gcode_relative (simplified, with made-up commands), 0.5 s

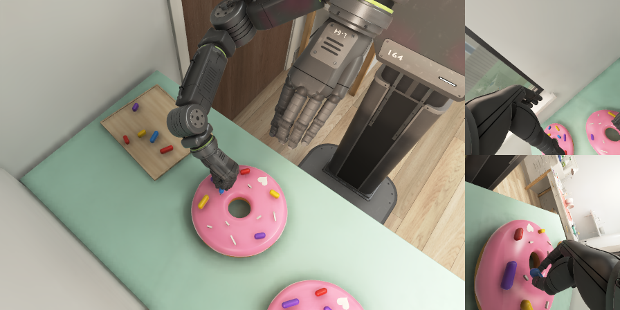R 517 -228 888, 35 14 -93, -38 93 0, 3, tips 13 28 104, 14 48 105, 6 38 53, -8 35 47, -18 35 43. L 515 -90 1325, 0 0 -100, -100 0 0, 81, tips 13 10 103, 18 -89 104, 3 -90 105, -11 -90 102, -24 -88 86. Base. Camera 783 14 1683, -38 -31 -87, -63 77 1

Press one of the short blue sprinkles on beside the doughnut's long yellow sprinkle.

T1 G91 G1 X2.7 Y-1.6 Z-10.9 A0.0 B0.0 C0.0 S0.0
